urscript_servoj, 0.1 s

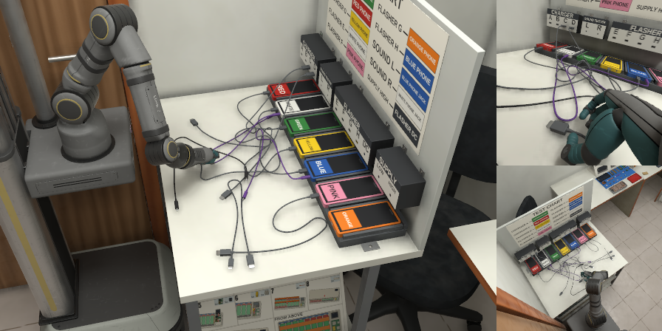R joints 16 28 -35 131 -98 -64 78, 362 -112 821, -1 55 -84, 100 2 0, 16, tips 14 20 91, 14 59 91, 5 37 62. Torso joints 487. Base. Camera 253 -1234 1760, 16 74 -65, 97 -22 -1
servoj([0.2737, 0.4867, -0.6030, 2.2782, -1.7109, -1.1211, 1.3571])
rq_move(206)
set_thumb([0.014, 0.020, 0.091])
set_index([0.014, 0.059, 0.091])
set_middle([0.005, 0.037, 0.062])
set_torso([0.487])
set_base([0.000, 0.000, 0.0000])

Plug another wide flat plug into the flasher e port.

servoj([0.2453, 0.4809, -0.5745, 2.3398, -1.6407, -1.0692, 1.3089])
set_thumb([0.013, 0.020, 0.090])
set_index([0.014, 0.059, 0.092])
